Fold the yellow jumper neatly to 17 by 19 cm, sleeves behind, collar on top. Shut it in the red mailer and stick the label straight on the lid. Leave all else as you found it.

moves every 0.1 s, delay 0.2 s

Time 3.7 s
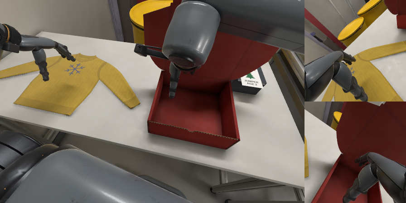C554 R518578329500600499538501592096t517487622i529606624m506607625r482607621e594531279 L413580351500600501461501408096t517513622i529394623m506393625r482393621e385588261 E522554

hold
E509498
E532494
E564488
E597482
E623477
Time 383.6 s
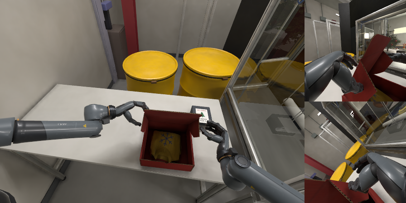C546 R561635341440513579580513559036t517520623i526573625m506573625r485573621e615591222 L486630354572568487447542427057t516490624i527417625m506417625r484416621e385565289 E507546

R495501499 L504500498t501498500m500501500r500502500
R495501499 L504501498t501494500i500504500m500503500r500504500
R496500499 L504501498t501489499i500506499m500503499r500503500
R495500499 L504500498t501492499i500504499r500503500
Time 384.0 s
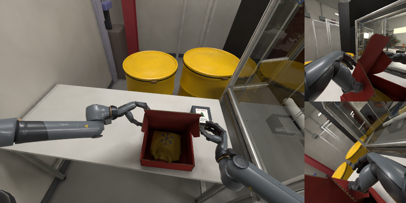C546 R559635340440513579580513559035t517521623i526573625m506573625r485573621e614592222 L488630353572568487447542427053t517488624i527418625m506418625r484418621e385567289 E507546

R495500499 L504500498t501489499i500505500m500504500
R496500500t499496501 L503500498t501491499i500505500m500504500r500505500
R497500500 L503500498t501490499i500506500m500504500r501506500
R498500500t500495501 Lt501496500i500504500m500503500r501507500
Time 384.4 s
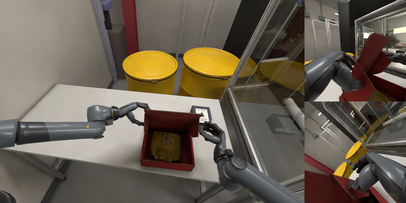C546 R557635340440513579580513559033t517523623i526573625m506573625r485573621e614593222 L490631352572568487447542426042t517481623i526423624m506422624r485422621e385567288 E507546

Lm500503500r500505500
Lt501499500r500504500
Rt500495500 Lt501499500i500501500m500501500
Lt501500500
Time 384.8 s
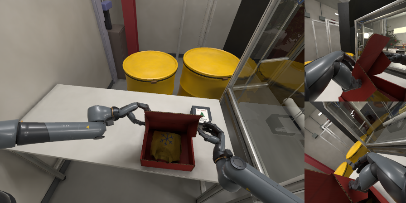C546 R557636340440513579580513559034t516522624i526573625m506573625r485573621e614593222 L490631352572568487447542426036t516479623i526426625m506426624r485430621e385568288 E507546

Lt501501500m500499500
R498500499 L502502497501501499500i500499500
R497502498t501495501 L502503495503501499500
R497503497 L501504494503501499500t501500500
R498503496499500500500 L501503494503500499500
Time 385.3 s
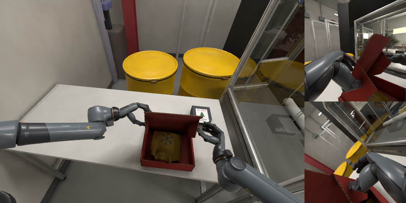C546 R556636339440513579580513559036t516520623i526573625m506573625r485573621e613594222 L490631351572568488447544428038t516480623i526425625m506426624r485431621e385569288 E507546

R499503496 L501504494503500499500
R499503496499500500500 L501504494504500499500t501501500
R498504496 L500504494504500499500
R498504496499500500500t501497500 L500504494503500499500
